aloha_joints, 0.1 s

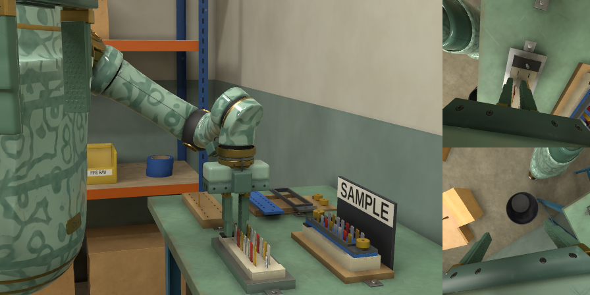R joints 19 136 -15 106 162 -94 29, 341 -482 337, 0 0 -100, 0 100 0, 110. L joints 59 26 -63 110 111 -136 56, 418 95 53, 0 0 -100, 92 40 0, 16. Torso joints 322. Base. Camera 528 -878 384, -14 97 -18, 99 14 1
[1.035, 0.446, -1.107, 1.920, 1.937, -2.382, 0.984, 0.14, 0.324, 2.372, -0.269, 1.853, 2.828, -1.645, 0.505, 1.00, 0.322, 0.000, 0.000, 0.000]

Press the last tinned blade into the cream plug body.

[1.043, 0.447, -1.109, 1.921, 1.945, -2.383, 0.988, 0.14, 0.324, 2.372, -0.268, 1.854, 2.827, -1.645, 0.506, 1.00, 0.322, 0.000, 0.000, 0.000]
